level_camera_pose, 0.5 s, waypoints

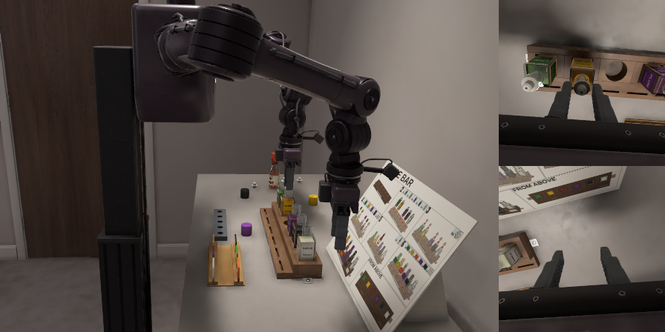R 188 375 811, 0 100 0, -7 0 -100, 50. L 132 423 1290, 0 100 0, 8 0 -100, 28. Base. Camera 1432, 1 27 96, 100 -3 0
R547594453500600500493500400050 L533606573500600500508500400028 B500500500

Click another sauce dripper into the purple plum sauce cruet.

L531597580500600500512501401032
